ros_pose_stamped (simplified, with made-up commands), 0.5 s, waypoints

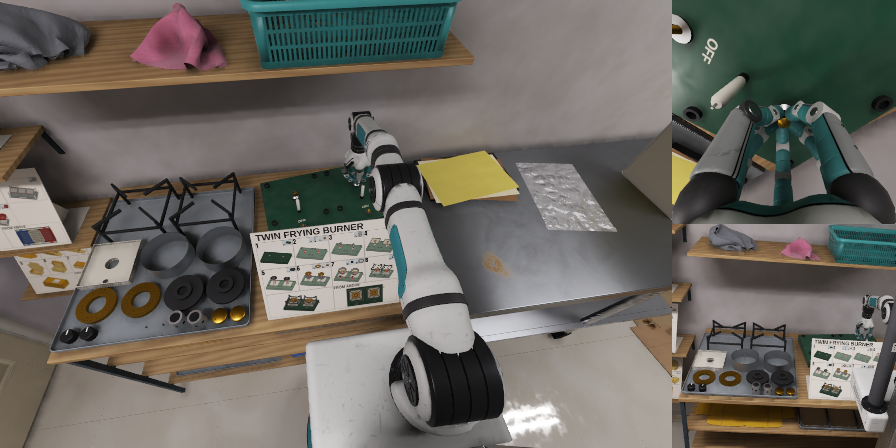R 807 -18 93, 0 0 -100, 100 -8 0, 12, tips 0 -14 146, 13 -3 146, 6 12 146, -10 10 146, -12 -6 147. Base. Camera 17 176 896, 59 -8 -81, -14 -99 0
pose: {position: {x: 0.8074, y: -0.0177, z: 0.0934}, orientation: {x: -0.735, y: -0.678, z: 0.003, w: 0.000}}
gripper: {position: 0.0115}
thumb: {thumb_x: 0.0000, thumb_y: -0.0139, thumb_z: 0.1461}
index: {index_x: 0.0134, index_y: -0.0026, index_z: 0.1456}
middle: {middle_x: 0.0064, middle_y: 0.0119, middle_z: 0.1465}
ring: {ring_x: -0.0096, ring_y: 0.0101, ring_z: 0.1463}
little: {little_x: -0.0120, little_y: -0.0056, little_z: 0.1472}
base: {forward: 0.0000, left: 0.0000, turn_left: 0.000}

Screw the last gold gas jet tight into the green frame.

pose: {position: {x: 0.8084, y: -0.0162, z: 0.0939}, orientation: {x: -0.972, y: -0.235, z: 0.002, w: -0.001}}
gripper: {position: 0.0003}
thumb: {thumb_x: 0.0010, thumb_y: -0.0024, thumb_z: 0.1396}
index: {index_x: -0.0020, index_y: 0.0023, index_z: 0.1361}
middle: {middle_x: -0.0038, middle_y: -0.0061, middle_z: 0.1337}
ring: {ring_x: 0.0027, ring_y: -0.0032, ring_z: 0.1353}
little: {little_x: 0.0053, little_y: 0.0037, little_z: 0.1361}
base: {forward: 0.0001, left: 0.0003, turn_left: 0.000}
